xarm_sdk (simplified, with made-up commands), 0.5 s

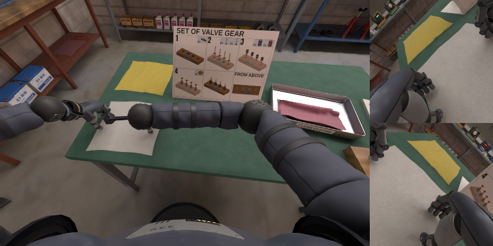R 474 140 22, 1 0 -100, 100 7 1, 44, tips 15 17 124, 21 77 125, 4 76 125, -12 77 121, -28 79 109. L 492 343 22, 0 0 -100, -97 24 0, 43, tips 15 -18 124, 21 -76 125, 4 -76 125, -12 -77 122, -28 -79 109. Base. Head 0 55. Camera 123 0 539, 57 0 -82, 0 -100 0
right.set_servo_cartesian([473.8, 139.8, 21.8, 179.7, 0.1, 94.2])
right.set_gripper_position(392)
right.move_thumb(15.0, 17.1, 124.4)
right.move_index(21.1, 76.6, 125.3)
right.move_middle(4.1, 76.2, 125.4)
right.move_ring(-12.3, 77.0, 121.5)
right.move_little(-27.7, 78.9, 109.3)
left.set_servo_cartesian([492.0, 343.3, 22.1, 179.9, 0.0, -104.0])
left.set_gripper_position(383)
left.move_thumb(15.3, -18.0, 124.1)
left.move_index(21.1, -76.4, 125.3)
left.move_middle(3.6, -76.1, 124.7)
left.move_ring(-12.4, -76.9, 121.7)
left.move_little(-27.9, -79.1, 109.2)
base.move(0.0, 0.0, 0.0)
head.move(0.1, 55.0)

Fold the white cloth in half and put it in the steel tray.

right.set_servo_cartesian([473.4, 140.2, 19.7, 180.2, 0.1, 94.2])
right.set_gripper_position(393)
right.move_thumb(14.9, 17.4, 124.4)
right.move_index(21.1, 76.4, 125.3)
right.move_middle(4.1, 76.1, 125.4)
right.move_ring(-12.3, 77.6, 121.4)
right.move_little(-27.5, 79.6, 109.3)
left.set_servo_cartesian([491.0, 343.2, 19.2, 180.0, 0.1, -103.9])
left.set_gripper_position(385)
left.move_thumb(15.4, -17.7, 124.2)
left.move_index(21.1, -76.5, 125.3)
left.move_middle(3.6, -75.5, 124.7)
left.move_ring(-12.4, -77.6, 121.6)
left.move_little(-27.8, -79.8, 109.2)
head.move(0.2, 55.0)
